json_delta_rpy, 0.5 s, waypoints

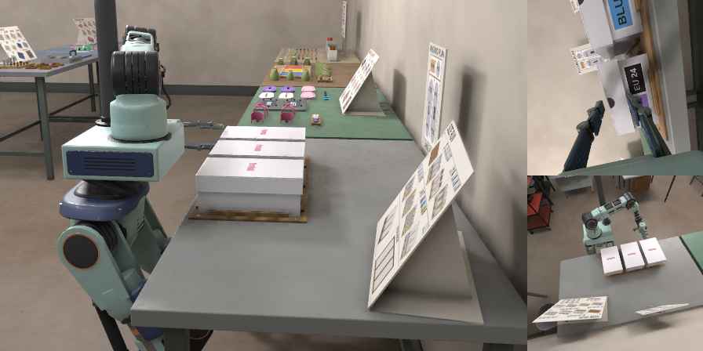R 130 504 86, 100 0 0, 0 0 -100, 50. Base. Camera 443 -1363 524, -8 95 -29, 100 9 0

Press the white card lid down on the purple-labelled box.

{"arm": {"position": {"x": -24.5, "y": -3.5, "z": 49.9}, "rotation": {"roll": 11.8, "pitch": 16.2, "yaw": -17.9}, "grip": 0.20}}
